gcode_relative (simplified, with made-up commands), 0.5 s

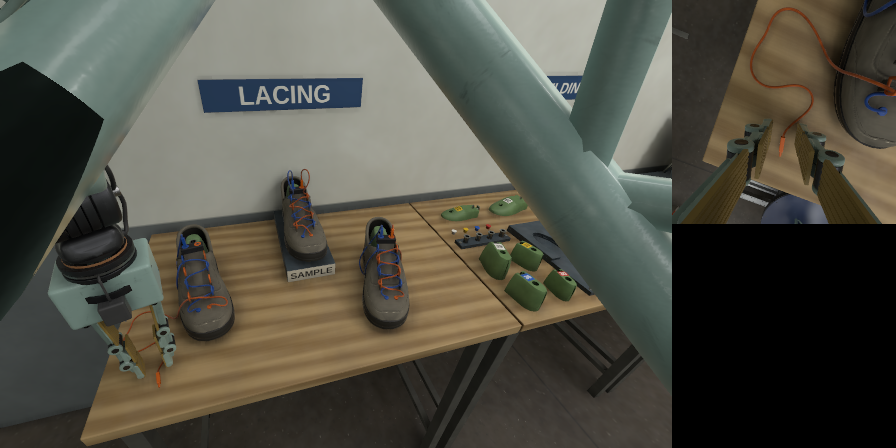R 717 399 38, -1 0 -100, 25 -97 0, 34. Camera 305 176 585, 79 -25 -56, -28 -96 3

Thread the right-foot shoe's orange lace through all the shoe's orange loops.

G91 G1 X1.1 Y0.1 Z-14.3 A0.1 B-0.4 C-0.5 S33.9
